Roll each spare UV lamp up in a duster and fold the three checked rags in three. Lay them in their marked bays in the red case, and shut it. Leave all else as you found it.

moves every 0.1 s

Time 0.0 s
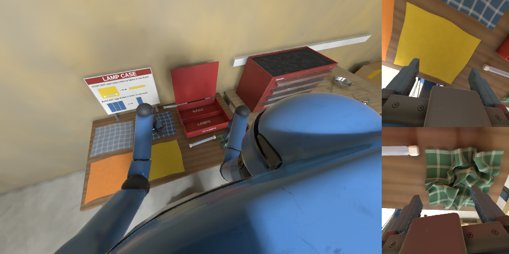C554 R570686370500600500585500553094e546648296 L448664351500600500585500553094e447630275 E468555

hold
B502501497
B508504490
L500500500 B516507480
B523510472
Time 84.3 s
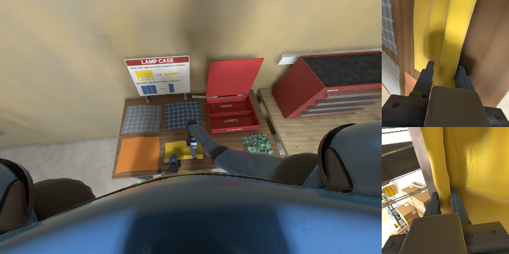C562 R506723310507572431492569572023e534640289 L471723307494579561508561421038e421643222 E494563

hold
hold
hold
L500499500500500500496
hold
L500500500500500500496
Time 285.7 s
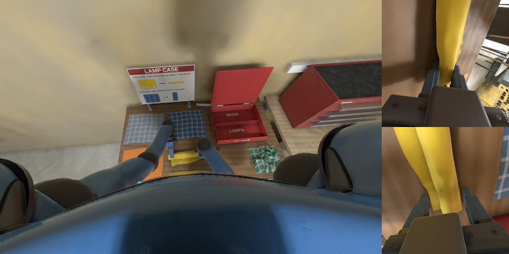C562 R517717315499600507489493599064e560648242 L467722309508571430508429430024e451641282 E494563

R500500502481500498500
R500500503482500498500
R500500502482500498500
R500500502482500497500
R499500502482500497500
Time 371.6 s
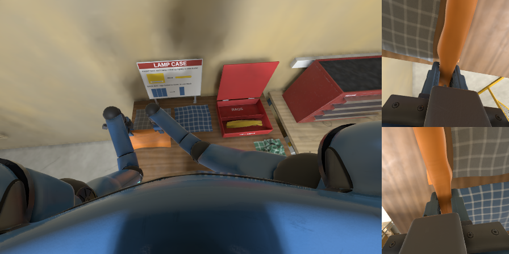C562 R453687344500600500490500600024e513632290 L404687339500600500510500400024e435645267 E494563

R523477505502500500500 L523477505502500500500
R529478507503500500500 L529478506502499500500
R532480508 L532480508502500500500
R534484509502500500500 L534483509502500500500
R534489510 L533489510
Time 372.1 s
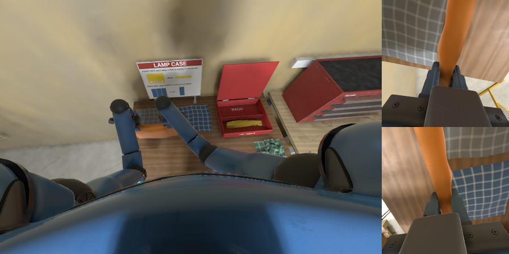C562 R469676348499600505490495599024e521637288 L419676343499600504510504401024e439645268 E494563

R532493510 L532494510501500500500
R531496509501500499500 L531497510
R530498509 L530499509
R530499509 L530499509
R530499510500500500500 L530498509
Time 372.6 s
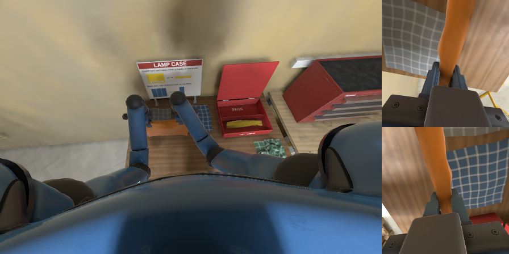C562 R486674353500600506490494599024e530640287 L437674348499600505510505401024e443645271 E494563

R529499510 L529498510
R528500510 L528499511
R527500510 L527500510
R526499510 L526500510
R525499510 L525499509
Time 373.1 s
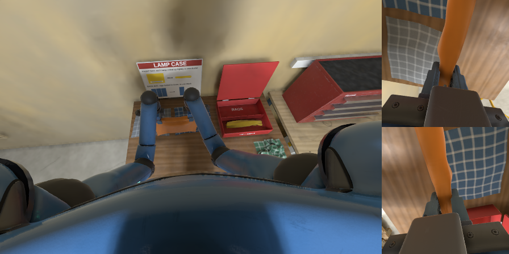C562 R502674359499600505490495599024e536641288 L452674354499600505510505401024e447643276 E494563

R524499509 L524499509
R522499508 L522499509
R519500507 L519500507
R511500504 L511499504
R503500501
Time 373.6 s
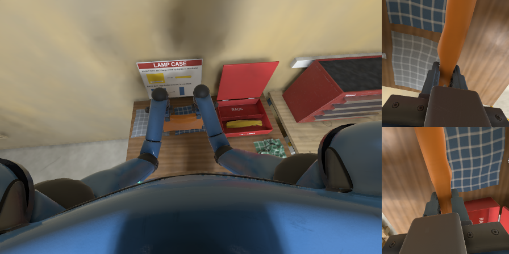C562 R512674363499600505490495599024e539641289 L463674358499600505510505401024e451641280 E494563

hold
L499500499
hold
hold
hold
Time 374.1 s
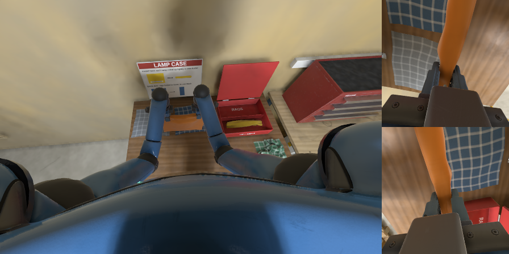C562 R512674363500600506490494599024e539641289 L463674358499600505510505401024e451641280 E494563

R501503496499500500500 L501503496498500500500
R501507491497500500500 L501507491497500500500
R501509489496500500500 L501509489496500500500
R501509488496500499500 L501509488496500499500
R501510487496500499500 L501510487496500499500
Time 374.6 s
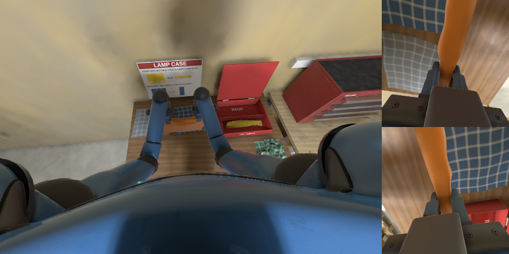C562 R513678359500600500490500600024e540642287 L463677354500600500510500400024e451642278 E494563

R501511487496500500500 L501511487495500500500
R502512486495500500500 L502512486494500500500
R502513486494500499500 L502513486494500499500
R501513486494500499500 L501513485494499499500
R501513485494500500500 L501514485494499500500
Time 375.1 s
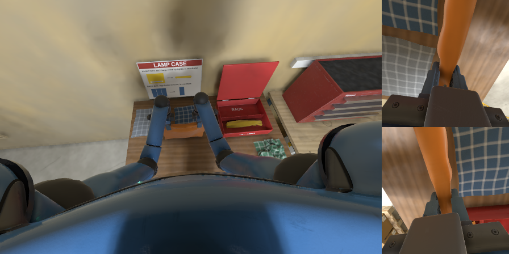C562 R513685351501599490490510599024e541643284 L464684346501599490510490401024e450643275 E494563

R501514484494500500500 L501515484493500500500
R502515484494500499500 L502515484493500499500
R502516484493500499500 L502516484493500499500
R501516484493500499500 L502516485493500499500
R501516484493500499500 L502516485493500499500
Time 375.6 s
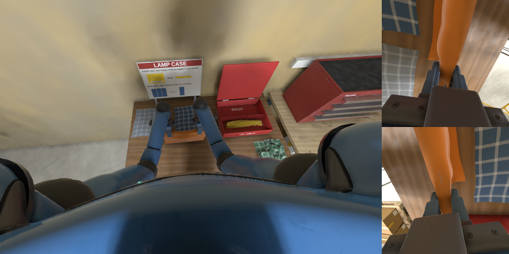C562 R514693342503597477491523597024e541644282 L465693337502597477510477403024e450644273 E494563

R501516484493500500500 L502516484493499499500
R501516484493500500500 L502516483492499499500
R501516483492500500500 L502516483492500499500
R501516483492500499500 L502515484492500499500
R502515484492500499500 L502515484492500499500
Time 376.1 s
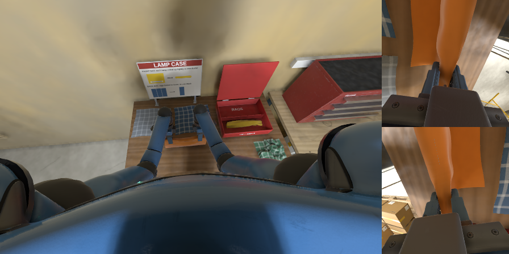C562 R515703333504593463491538592024e542645281 L466703328504593463509462408024e450644272 E494563

R502514484492500499500 L502514484492500500500
R502513484492500499500 L502514484492500500500
R501513485492500500500 L501513484492500499500
R501514485492500500500 L501513485492499499500
R502514486492500499500 L501513486492499499500
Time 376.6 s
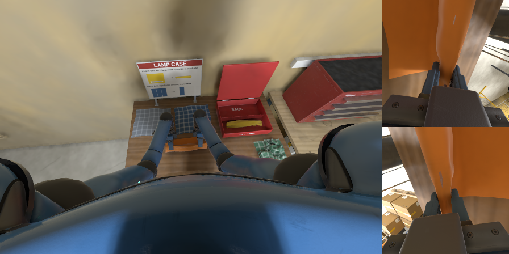C562 R516711325505586449491552585024e541644282 L467710320505586449509448415024e450644273 E494563

R501513486493500499500 L501513486492500499500
R501512487493500499500 L501513487492500500500
R502512488493501499500 L501512488492500500500
R501511489493500499500 L501511488493500499500
R501511489493500499500 L501511489493500499500
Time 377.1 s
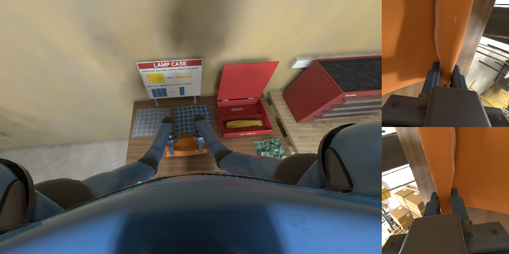C562 R517718317507577436493564577024e540643286 L467718312506577436508436424024e451643277 E494563

R501510491493500499500 L501510491493500499500
R501508492494500500500 L501508492494500500500
R501504496497500500500 L500504495496500500500
R500501498 L500501498
hold
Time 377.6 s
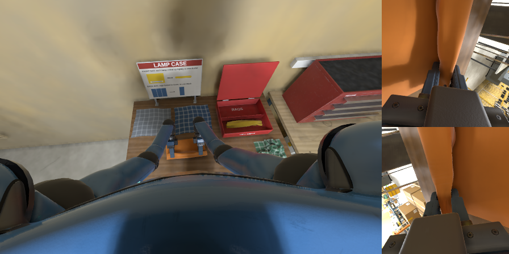C562 R517721314507571430493570571024e538641290 L468721309507571430507429430024e452640282 E494563

hold
hold
hold
L500500500500500500510
L500500500500500500505
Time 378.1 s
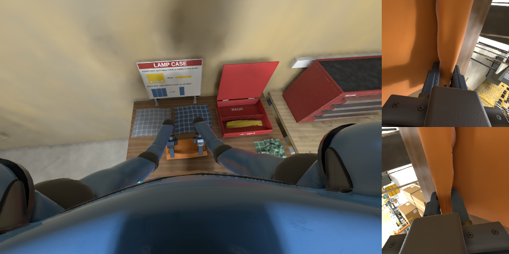C562 R517721314507571430493570571024e538641290 L468721309507571430507429430024e452640282 E494563

hold
hold
hold
hold
hold
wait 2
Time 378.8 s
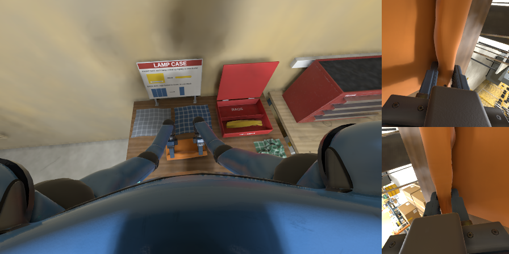C562 R517721314507571430493570571024e538641290 L468721309507571430507429430029e452640282 E494563

L500495504500500500515
L500492508501500500527
L499491508508500501500
L499492505515500502533
L500494500518500502500
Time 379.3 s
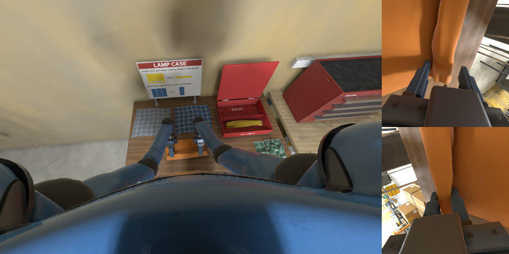C562 R517721314507571430493570571024e538641289 L467717312505581441508441420061e451643274 E494563

L500497498518500502500
L500499497518500502500
L501499497519500501500
L500499498519500501500
L500499498518500502500
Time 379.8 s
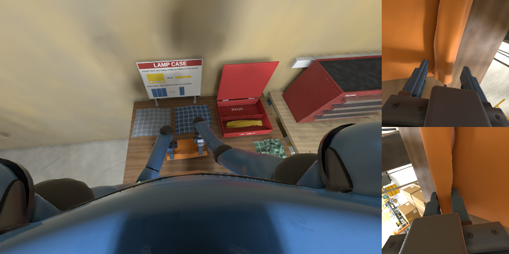C562 R517721314507571430493570571024e538641290 L467717311502596474510474404062e447649252 E494563

L500500498518500502500
L500500497518500502500
L501500497518500502500
L501500497518500501500
L500500498518500501500
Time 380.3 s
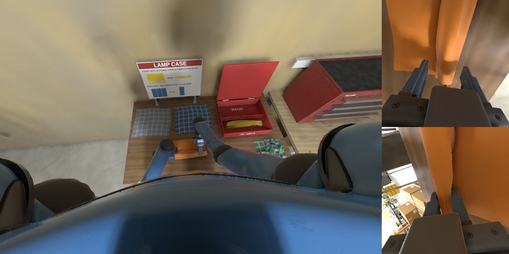C562 R517721314507571430493570571024e538641290 L468717310499600508510508401062e441648233 E494563

L500500498519500502500
L500501498519500502500
L500501497518500502500
L500501497518500502500
L500501498519500501500
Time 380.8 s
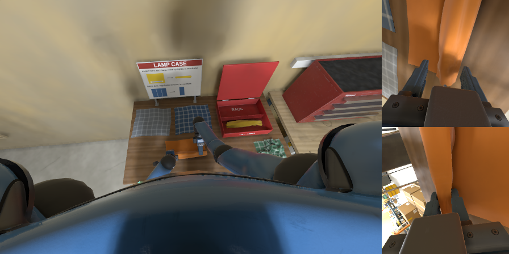C562 R517721314507571430493570571024e538641290 L468717309495590542509543410062e430644220 E494563

L499504500519500502500
L499507502518500502492
L500507504518500502500
L500507505517500501500
L500506505511500500500
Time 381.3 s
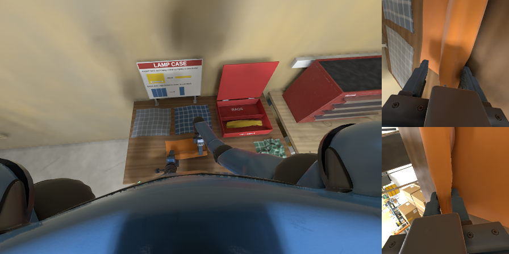C562 R517721314507571430493570571024e538641290 L468720310493572569507569428055e421642220 E494563

L500505505
L500503505501500500492
L500503505500500500500
L499501503500500500492
hold
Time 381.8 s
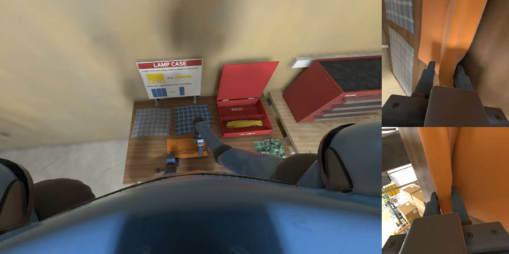C562 R517721314507571430493570571024e538641289 L468722311493571570507571430038e421643220 E494563

hold
hold
hold
hold
hold
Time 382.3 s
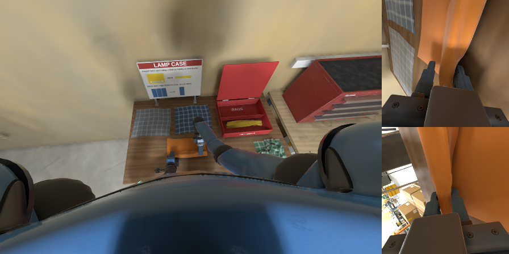C562 R517721314507571430493570571024e538641290 L467721312493571570507571430038e421643220 E494563

L500500501500500500492
L500500500
hold
hold
hold
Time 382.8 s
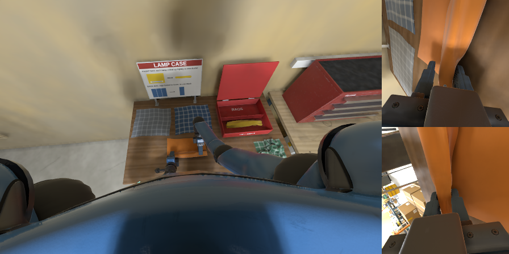C562 R517721314507571430493570571024e538641290 L467721312493571570507571430038e421643220 E494563

hold
hold
L500500500500500500492
hold
L500499500500500500492
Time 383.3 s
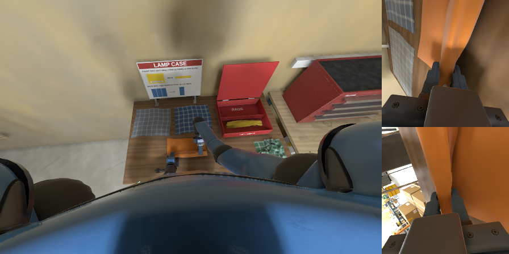C562 R517721314507571430493570571024e538641290 L467722311493571570507571430024e421643220 E494563

hold
hold
R500500500500500500500
hold
hold
R501500499500500500510
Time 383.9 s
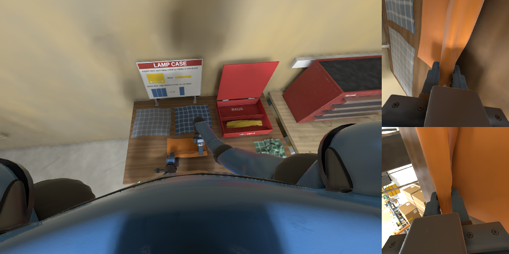C562 R517721314507571430493570571024e538641290 L467721312493571570507571430024e421643220 E494563

R501500499500500500505
L500500500
R500500500
hold
hold
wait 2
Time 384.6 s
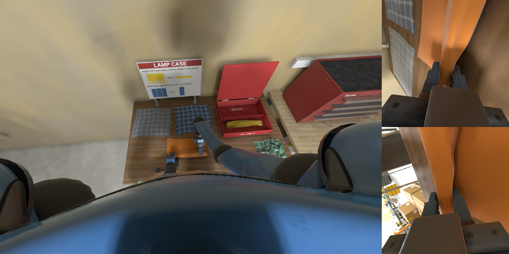C562 R517721314507571430493570571029e538641290 L467721312493571570507571430024e421643220 E494563

R500496504500500500515
R499492508501500500527
R499491508508500501500
R500492506515500501533
R500494501518500501500
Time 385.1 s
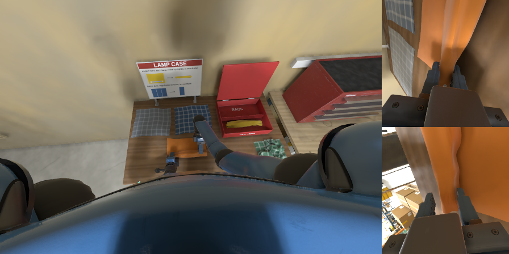C562 R517718317506579439493561579050e541644283 L468722311493571570507571430024e422643220 E494563

R500497497518500502500
R500499496518500502500
R500499498518500502500
R500499498518500502500
R500500498518500502500
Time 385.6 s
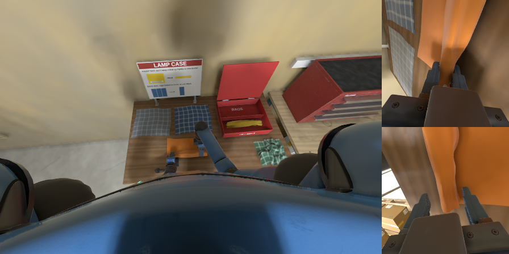C562 R517717316503595470491530595062e548649262 L467722312493571570507571430024e421643220 E494563

R501500498518500502500
R501500497518500502500
R500500497519500502500
R500500497519500502500
R501500498518500502500
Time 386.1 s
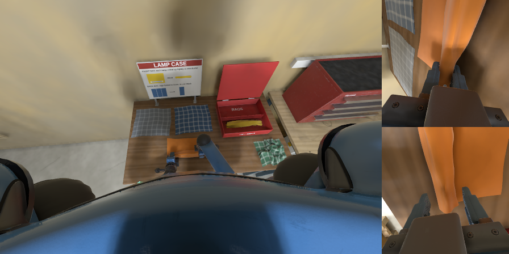C562 R517717315500600505490495599062e558648244 L467721312493571570507571430024e421643220 E494563

R501500498518500502500
R500501498518500502500
R500501498518500502500
R500501498519500502500
R501501498519500502500
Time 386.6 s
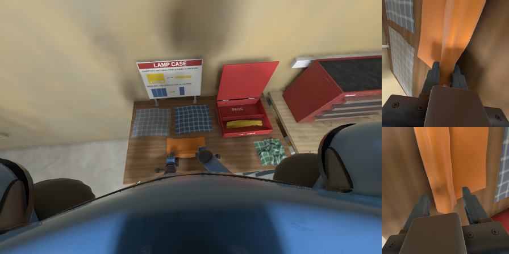C562 R517717314496592540491460591062e572644233 L467722312493571570507571430024e421643220 E494563

R501504499518500502500
R501507502518500502492
R500507504518500502500
R499507505517500502500
R499506505511500501500
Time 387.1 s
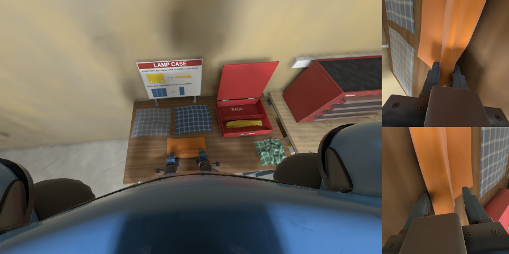C562 R517720315493573568493432573056e581642236 L467721312493571570507571430024e421643220 E494563

R499504505504501500492
R499504505
R500502504500500500492
hold
R500500502500500500497
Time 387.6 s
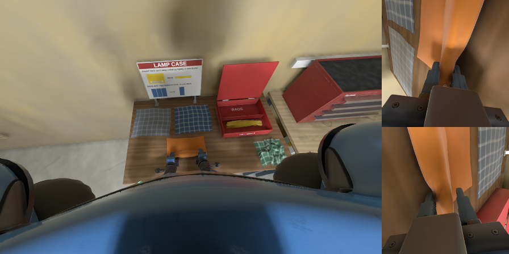C562 R517722317493571570493429570040e580643236 L467722312493571570507571430024e421643220 E494563

hold
hold
hold
R501500499
hold
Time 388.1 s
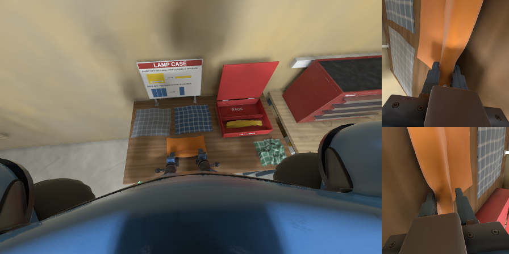C562 R517721317493571570493429570037e580643237 L467721312493571570507571430024e421643221 E494563

hold
R500500500500500500492
hold
hold
hold
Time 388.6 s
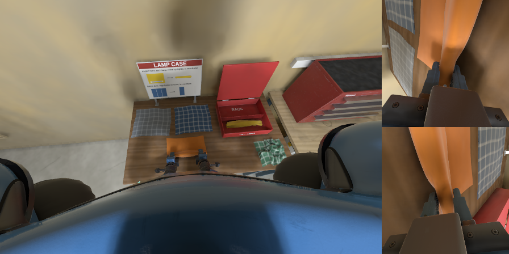C562 R517722317493571570493429570029e580643236 L467722312493571570507571430024e421643220 E494563

R500500500500500500492
hold
R500500500500500500492
hold
R500499500
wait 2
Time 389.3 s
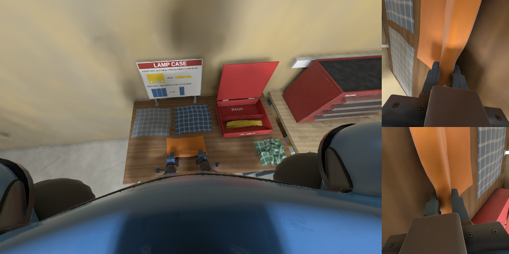C562 R517721317493571570493429570024e580643236 L467721312493571570507571430024e421643220 E494563

R500500500499500500500 L500500500499500500500
R500501500494500500500 L500500500494499500500
R500501500489501499500 L500500499489499499500
R500500499486501498500 L500500499486500498500
R500500499485500499500 L500501499485500498500
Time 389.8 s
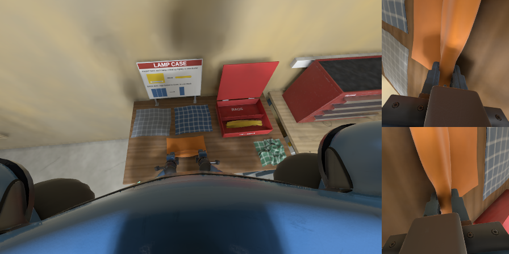C562 R517722316495580560492440580024e576643234 L467722311494580559508560420024e425643219 E494563

R500500499484500499500 L500501499484500499500
R500500499483500498500 L500500499483500499500
R500500499483500498500 L500500499482499498500
R499500499482500499500 L500500499482500498500
R499500499482500499500 L501500499482500498500
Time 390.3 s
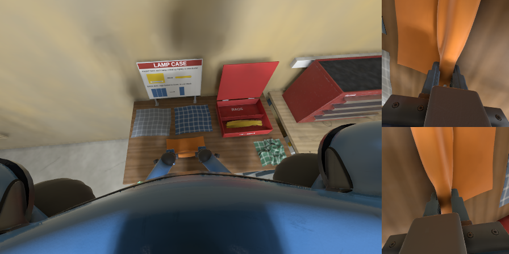C562 R517722316497595531491469595024e566646237 L467722311497595531509531405024e435646224 E494563

R500500499482500498500 L501500499482500498500
R500500499481500498500 L501500499481500498500
R499500499481500498500 L500500499480500498500
R499500500481500498500 L500500499481500499500
R500499500481501498500 L500500499481500499500
